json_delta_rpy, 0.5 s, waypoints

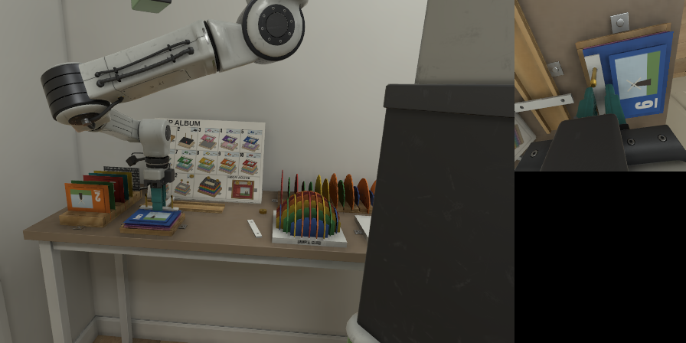R 712 132 19, 0 0 -100, -83 56 0, 17. Base. Camera -217 330 372, 84 -49 -25, -49 -87 4

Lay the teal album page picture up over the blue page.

{"arm": {"position": {"x": -0.3, "y": -0.5, "z": 8.8}, "grip": 0.34}}
